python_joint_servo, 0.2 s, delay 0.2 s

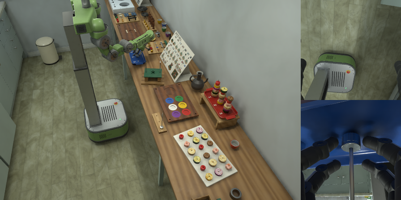R joints -31 22 54 17 95 -156 -150, 409 120 884, -55 16 -82, -27 -96 0, 31, tips 19 -23 146, 18 23 147, -18 24 146, -18 -23 146. L joints 89 27 54 26 129 136 -134, 96 751 933, 0 0 -100, 100 10 0, 126, tips 18 74 147, 18 -74 147, -18 -74 147, -18 74 147. Torso joints 688. Base. Camera 4 -1731 2141, 20 67 -71, 96 -29 0
right.servo_j([-0.533, 0.385, 0.942, 0.292, 1.650, -2.722, -2.616])
right.gripper.move(0.031)
right.move_thumb(0.019, -0.023, 0.146)
right.move_index(0.018, 0.023, 0.147)
right.move_middle(-0.018, 0.024, 0.146)
right.move_ring(-0.018, -0.023, 0.146)
left.servo_j([1.546, 0.467, 0.946, 0.451, 2.257, 2.366, -2.335])
left.gripper.move(0.126)
left.move_thumb(0.018, 0.074, 0.147)
left.move_index(0.018, -0.074, 0.147)
left.move_middle(-0.018, -0.074, 0.147)
left.move_ring(-0.018, 0.074, 0.147)
torso.move(0.688)
base.move(0.000, 0.000, 0.000)

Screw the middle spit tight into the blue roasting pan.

right.servo_j([-0.556, 0.454, 0.896, 0.248, 1.653, -2.783, -2.667])
right.gripper.move(0.006)
right.move_thumb(0.019, -0.015, 0.145)
right.move_index(0.018, 0.012, 0.144)
right.move_middle(-0.018, 0.013, 0.144)
right.move_ring(-0.018, -0.013, 0.144)
left.servo_j([1.546, 0.467, 0.947, 0.449, 2.256, 2.368, -2.337])
